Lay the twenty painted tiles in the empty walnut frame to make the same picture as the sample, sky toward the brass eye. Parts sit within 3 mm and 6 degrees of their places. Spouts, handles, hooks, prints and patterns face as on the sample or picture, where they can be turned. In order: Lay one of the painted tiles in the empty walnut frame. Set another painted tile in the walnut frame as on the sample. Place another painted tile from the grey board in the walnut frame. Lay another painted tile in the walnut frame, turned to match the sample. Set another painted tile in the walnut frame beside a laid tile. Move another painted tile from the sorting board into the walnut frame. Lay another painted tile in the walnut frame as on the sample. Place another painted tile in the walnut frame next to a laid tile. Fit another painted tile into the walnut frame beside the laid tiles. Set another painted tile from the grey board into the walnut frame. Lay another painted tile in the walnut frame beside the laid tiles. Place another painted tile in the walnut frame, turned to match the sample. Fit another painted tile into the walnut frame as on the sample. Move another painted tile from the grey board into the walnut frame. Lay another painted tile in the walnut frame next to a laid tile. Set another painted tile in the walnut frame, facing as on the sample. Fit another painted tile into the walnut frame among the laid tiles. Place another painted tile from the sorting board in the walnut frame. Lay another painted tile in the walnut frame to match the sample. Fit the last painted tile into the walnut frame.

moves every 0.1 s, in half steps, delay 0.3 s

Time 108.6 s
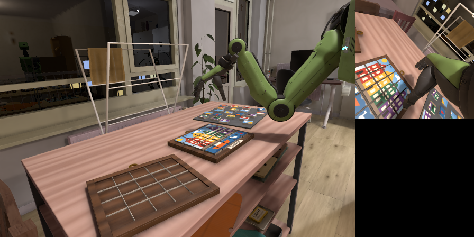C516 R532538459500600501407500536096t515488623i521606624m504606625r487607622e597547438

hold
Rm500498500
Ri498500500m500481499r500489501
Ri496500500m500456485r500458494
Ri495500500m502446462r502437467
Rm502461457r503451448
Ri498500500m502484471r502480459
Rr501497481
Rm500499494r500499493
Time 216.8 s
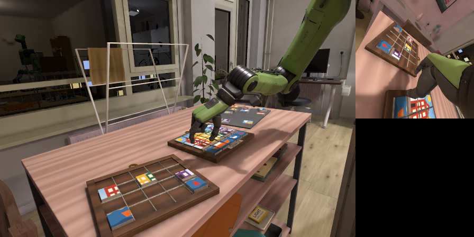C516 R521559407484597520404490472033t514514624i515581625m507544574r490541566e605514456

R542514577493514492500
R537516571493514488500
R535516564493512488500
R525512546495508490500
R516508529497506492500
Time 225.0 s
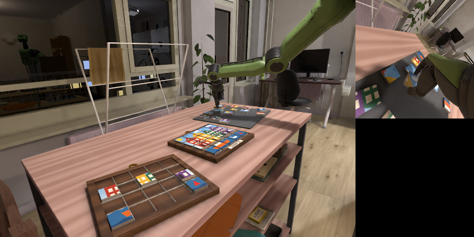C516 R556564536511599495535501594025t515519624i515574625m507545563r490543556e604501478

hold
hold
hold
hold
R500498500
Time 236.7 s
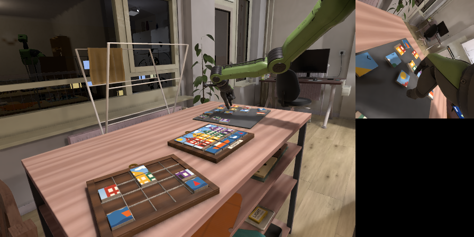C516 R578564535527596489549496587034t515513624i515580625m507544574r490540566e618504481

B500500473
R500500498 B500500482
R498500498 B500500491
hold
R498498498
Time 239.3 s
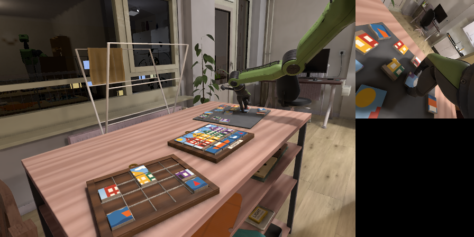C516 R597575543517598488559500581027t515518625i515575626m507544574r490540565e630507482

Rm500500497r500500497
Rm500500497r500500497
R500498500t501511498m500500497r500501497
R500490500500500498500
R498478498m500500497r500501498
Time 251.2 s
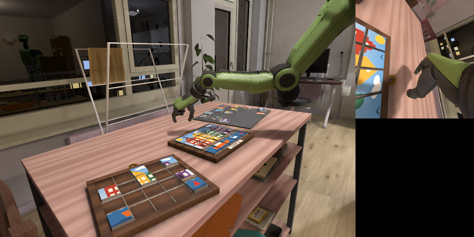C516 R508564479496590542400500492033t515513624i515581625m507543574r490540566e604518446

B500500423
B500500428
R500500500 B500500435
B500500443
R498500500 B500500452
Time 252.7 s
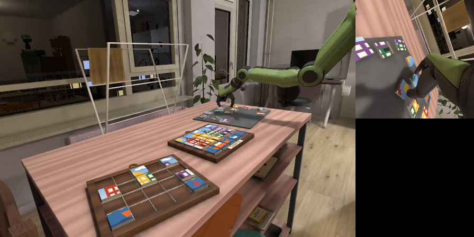C516 R566564533515591539407500536033t515513624i515581625m507543574r490540566e638518461

R523522510502504500500
R523532510
R515538507500502500500
R504536504
R500526500
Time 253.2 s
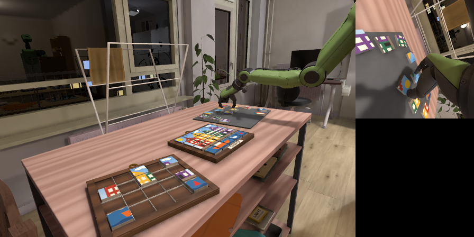C516 R570569535516590540407500538033t515513624i515581625m507543574r490540566e641519461

R500516498
R500508498500500500500
hold
hold
Rt500504500i500496500
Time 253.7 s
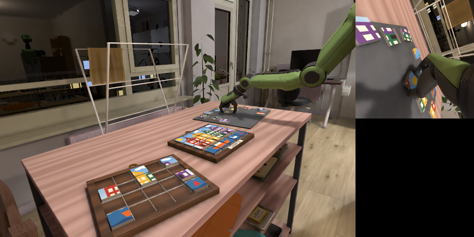C516 R571575535516590540407500538033t515513624i515581625m507543574r490540566e641519461

R500500500t500511500i500488500
Rt500505500i500496500m500500499r500500499
Rt500499500i500499500m500501500r500499500
Rt500503499i501495499
Rt500508499i501490499m500500498r500500498
Rt501512498i501488498m500500497r500500497
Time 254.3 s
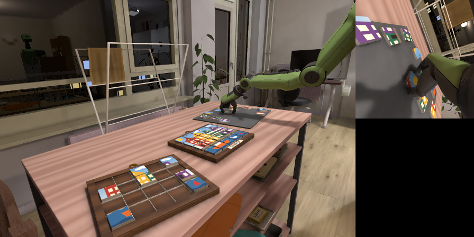C516 R571575535516590540407500538027t515518624i515576626m507543574r490540566e641519461

R500500500m500500497r500500497
Rt501513498i501488498m500500497r500500497
Rm500500497r500500497
Rm500500497r500500497
R500498500
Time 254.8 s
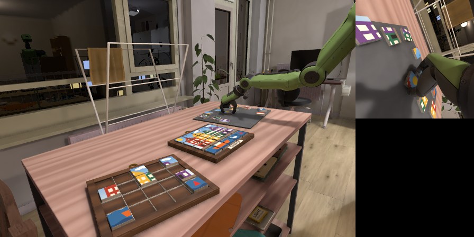C516 R571575535516590540407500538025t515519624i515573625m507544570r490540562e641519461

R500490500m500500497r500501497
R500478500
R500462506500502500500m500500497
R503450518502506500500m500500497r500501499
R511450545502510502500
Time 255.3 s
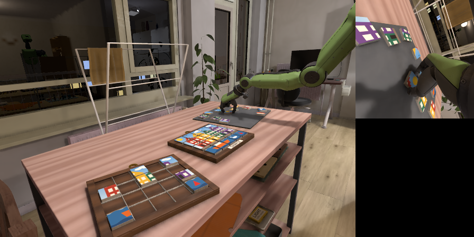C516 R571572535516590540408500538025t515519624i514573625m507544566r490541557e641519461

R521460573502516502500
R533466592502522504500m500501499r500501499
R541466599504524506500
R551468598502526506500
R557472594502526506500
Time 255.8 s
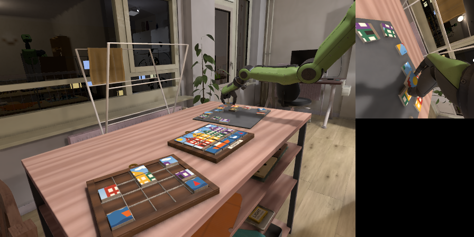C516 R577561552520590539414497551025t515519624i514573625m507545562r490542556e641514470

R565476587502526504500
R566480579500524504500
R552486558500518504500
R535492536500512502500
R519496515
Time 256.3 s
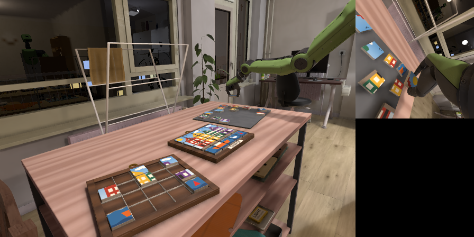C516 R592555575524590535428493569025t515519624i514573625m507545562r490542556e642503483

R506496504502502500500
hold
hold
R502500500
hold
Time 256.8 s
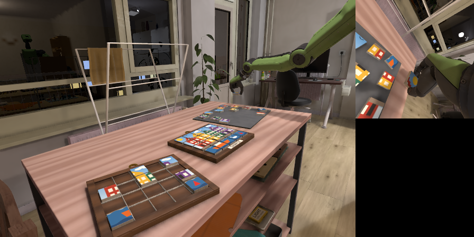C516 R595554578525590535430492571025t515519624i514573625m507545562r490542556e642500486

hold
R500502500
hold
R500500500
hold
hold
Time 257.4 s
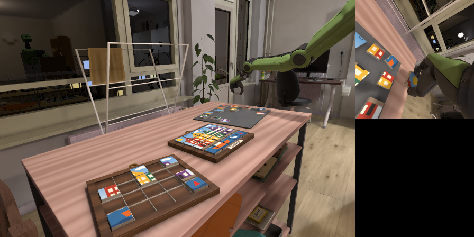C516 R596554578525590535430492571025t515519624i514573625m507545562r490542556e643500486

B500500501
B500500507
B500500515
B500500524
R496498498500500500500 B500500531
B500500539
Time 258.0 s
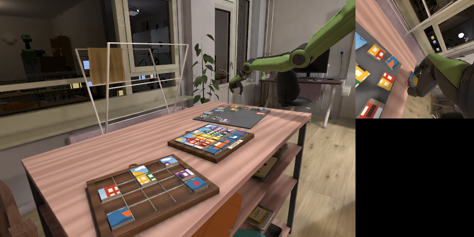C516 R592554577524590535429492570025t515519624i514573625m507545562r490542556e641500485

B500500546
B500500552
R498500498 B500500558
B500500563
B500500569
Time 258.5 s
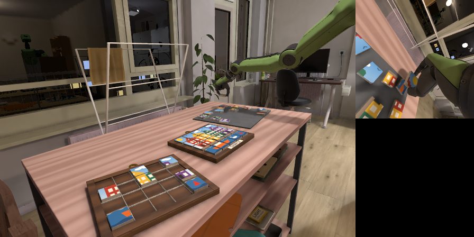C516 R559554563518590539418492557025t515519624i514573625m507545562r490542556e625500482

R500498498 B500500573
B500500577
R500498498 B500500580
B500500583
B500500585
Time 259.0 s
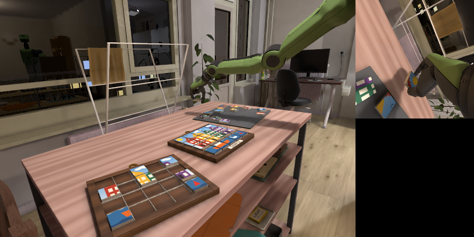C516 R518554536508591542407492536025t515519624i514573625m507545562r490542556e599500471

B500500586
R500500498 B500500586
B500500586
B500500584
B500500582
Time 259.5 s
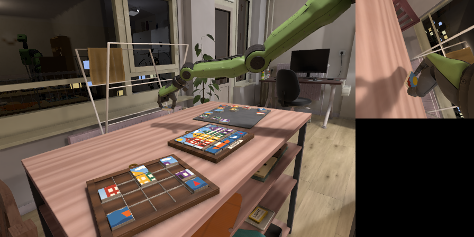C516 R476554486495591542400492506025t515519624i514573625m507545562r490542556e573500450

B500500579
B500500576
B500500572
B500500567
B500500561
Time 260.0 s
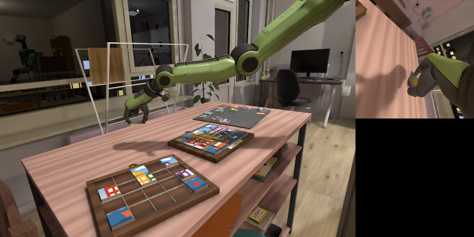C516 R452554429483591539403492476025t515519624i514573625m507545562r490542556e556500423

B500500555
R500498502t500512498i502488498r500501500 B500500549
B500500542
R500500502 B500500534
B500500527
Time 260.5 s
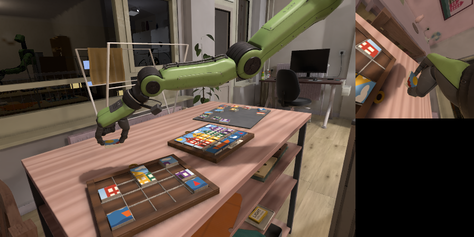C516 R446554384475590534411492456025t515519624i515573625m507545562r490543556e548500401

B500500520
B500500512
R500500502
hold
hold
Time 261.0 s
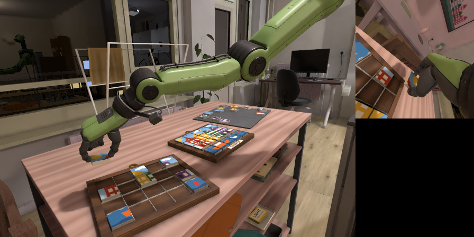C516 R446554365472590532415492447025t514519624i515573626m507545562r490543556e547500391

hold
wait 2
R500506500e500506500
R500520500e500522500
R500536500e500538500
R500544500e500544500
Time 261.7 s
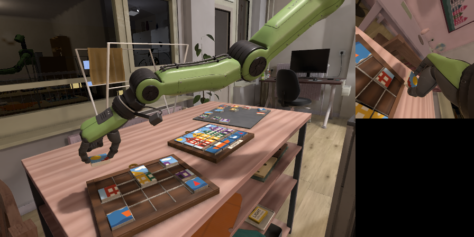C516 R446554365472590532415492448025t514519624i515573626m507545562r490543556e547500391

R500540500e500542500
R500526500e500530500
hold
hold
hold
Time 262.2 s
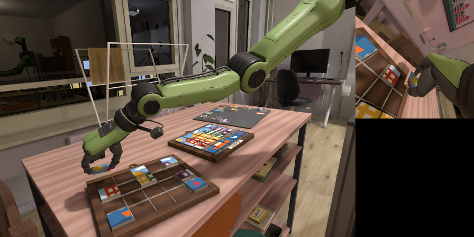C516 R446564365472590532415492448025t514519624i515573626m507545562r490543556e547510391

Rt502512498
hold
hold
R502502502498502500500
R502508506
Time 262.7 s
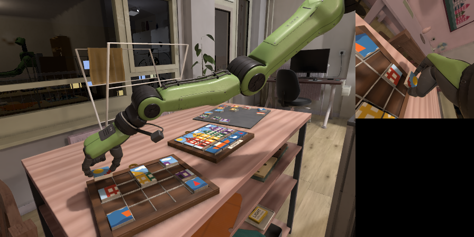C516 R446564366472590532415492448025t515519624i515573626m507545562r490543556e547510391

R503516510498504498500
R503522508
R500526504498502500500
R500526500498500500500
R502518500
